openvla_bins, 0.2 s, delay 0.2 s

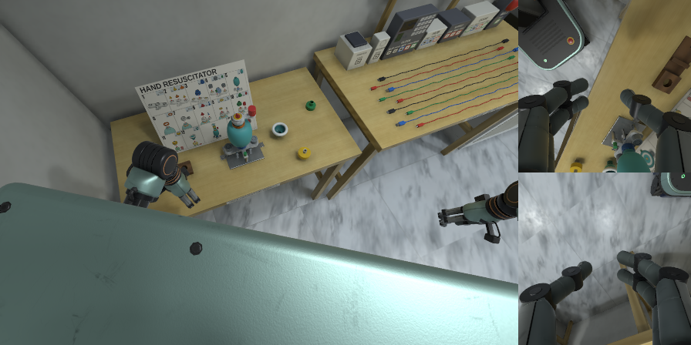R 611 155 716, 0 41 91, -99 -12 5, 28, tips 0 -23 146, 12 22 147, -12 22 147. L -227 67 709, -1 40 91, -67 -68 29, 36, tips 0 27 145, 12 -27 147, -12 -26 146. Base. Camera 1605, 0 -42 -91

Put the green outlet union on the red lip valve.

128 128 128 128 128 128 57 128 128 128 128 128 128 128 128 128 128 129 128 129 128 129 73 128 128 128 128 128 128 128 128 128 128 128 128
